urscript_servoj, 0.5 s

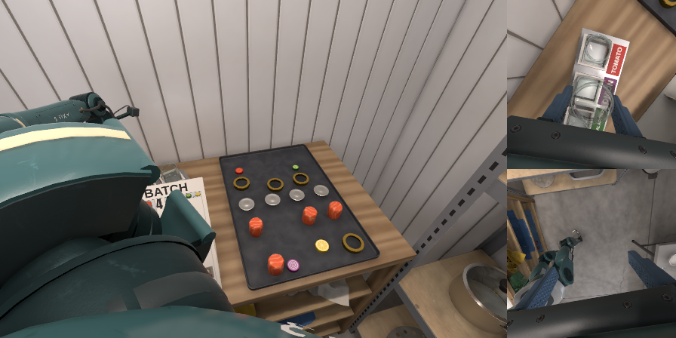R joints 77 140 -43 135 -54 108 -155, 112 -427 437, 0 0 -100, -34 -94 0, 110. L joints 106 116 -118 67 -79 66 -53, 172 736 154, 26 -2 -97, -4 -100 1, 58. Torso joints 501. Base. Head 50 42. Camera 83 64 635, 48 57 -67, 77 -64 0
servoj([1.3397, 2.4429, -0.7465, 2.3640, -0.9402, 1.8836, -2.7005]) # right
rq_move(0) # right
servoj([1.8579, 2.0312, -2.0575, 1.1778, -1.3830, 1.1563, -0.9317]) # left
rq_move(121) # left
set_torso([0.501])
set_base([0.000, 0.000, 0.0000])
set_head([0.8721, 0.7313])

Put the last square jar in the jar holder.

servoj([1.3414, 2.4438, -0.7501, 2.3660, -0.9426, 1.8820, -2.7014]) # right
servoj([1.9536, 2.0065, -2.2423, 1.0735, -1.3161, 1.0792, -1.0489]) # left
rq_move(133) # left
set_base([0.000, 0.000, -0.0001])
set_head([0.8703, 0.7313])
